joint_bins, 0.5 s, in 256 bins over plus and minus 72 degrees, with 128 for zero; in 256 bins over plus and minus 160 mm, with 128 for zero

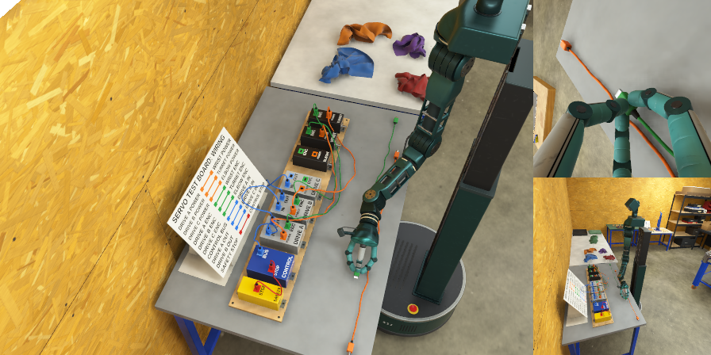R joints -67 -3 75 111 -33 63, 148 443 47, -10 70 -71, 9 -70 -71, 6, tips 0 0 148, 15 8 151, -14 8 151. Torso joints 806. Base. Camera 5 1258 1556, 31 -54 -78, -90 -44 -5

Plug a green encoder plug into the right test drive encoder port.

129 125 138 117 129 141 0 128 127 129 127 129 127 130 129 128 128 128 128 128
